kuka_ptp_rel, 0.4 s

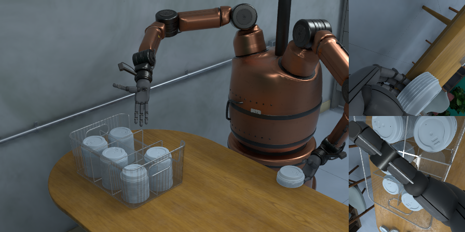R joints 41 78 63 81 111 -22 -28, 683 -72 864, 64 76 8, 9 3 -100, 81, tips 103 1 26, 22 121 81, 4 129 86, -14 121 82. L joints 69 86 -9 105 -66 -92 154, 306 365 622, 90 0 44, -44 0 90, 56, tips 13 -5 105, 18 -73 105, 3 -74 105, -11 -75 102. Torso joints 38. Camera 1686 1253 1615, -59 -67 -44, -74 67 -2

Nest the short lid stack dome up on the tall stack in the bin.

L: PTP_REL {A1 -0.30, A2 -0.07, A3 0.39, A4 -0.12, A5 0.38, A6 0.39, A7 0.07}
L: GRIP(49.8)
L: SET_thumb({thumb_x 0.2, thumb_y -5.3, thumb_z 0.0})
L: SET_index({index_x 0.0, index_y 4.9, index_z 0.0})
L: SET_middle({middle_x 0.0, middle_y 4.3, middle_z 0.0})
L: SET_ring({ring_x 0.0, ring_y 5.8, ring_z 0.0})
